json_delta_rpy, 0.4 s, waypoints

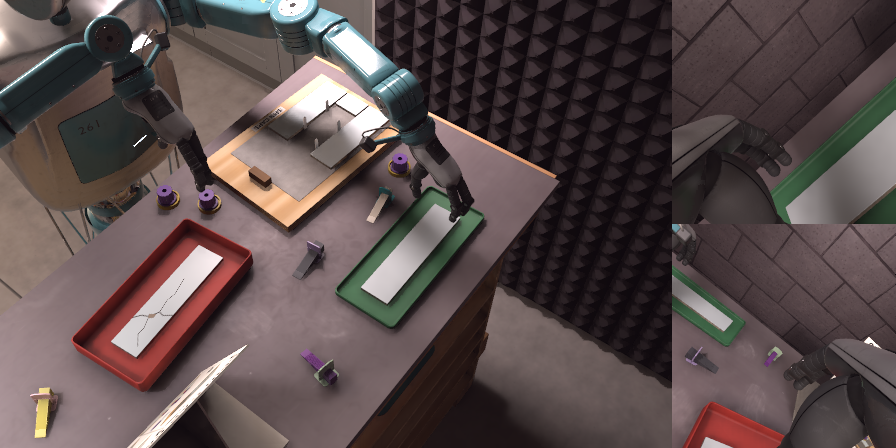R 509 -26 249, 0 0 -100, 100 0 0, 96, tips 15 -12 123, 21 106 124, 4 106 125. L 763 318 72, 1 0 -100, -99 -15 0, 68, tips 15 -5 124, 24 -88 125, 6 -88 125. Base. Camera 1301 -385 1130, -47 40 -79, 68 73 -3

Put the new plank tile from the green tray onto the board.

{"right": {"position": {"x": -0.9, "y": -1.3, "z": 0.4}, "rotation": {"roll": 0.2, "pitch": -0.1, "yaw": 0.0}}, "left": {"position": {"x": -0.8, "y": -1.2, "z": 1.0}, "rotation": {"roll": 0.2, "pitch": 0.0, "yaw": 0.0}, "thumb": {"thumb_x": 0.2, "thumb_y": -0.4, "thumb_z": -0.1}, "index": {"index_x": -0.7, "index_y": 0.3, "index_z": 0.0}, "middle": {"middle_x": 0.7, "middle_y": -0.3, "middle_z": -0.1}}, "base": {"forward": 1.9, "left": -0.2, "turn_left": 0.7}}
